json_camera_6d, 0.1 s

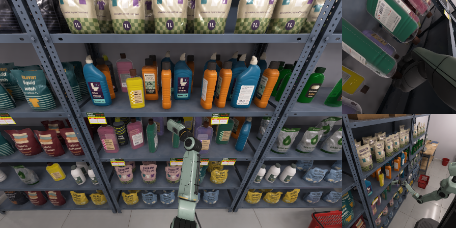R 44 28 887, 24 -54 81, -97 -13 21, 25, tips 22 33 148, 31 78 150, 8 76 149, -13 49 71. Base. Head 0 31. Camera 1512, 0 -85 -52
{"arm": {"position": [0.044, 0.028, 0.887], "rotation": [0.010, 0.832, 0.555, -0.970, -0.127, 0.208], "gripper": 0.025, "thumb": [0.022, 0.033, 0.148], "index": [0.031, 0.078, 0.150], "middle": [0.008, 0.076, 0.149], "ring": [-0.013, 0.049, 0.071]}, "base": [0.000, 0.000, 0.000], "head": [0.000, 0.550]}

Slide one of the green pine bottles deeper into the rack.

{"arm": {"position": [0.046, 0.018, 0.888], "rotation": [0.008, 0.827, 0.562, -0.970, -0.131, 0.206], "gripper": 0.011, "thumb": [0.021, 0.060, 0.139], "index": [0.029, 0.064, 0.145], "middle": [0.007, 0.064, 0.144], "ring": [-0.013, 0.050, 0.068]}, "base": [0.000, 0.000, 0.000], "head": [-0.001, 0.550]}
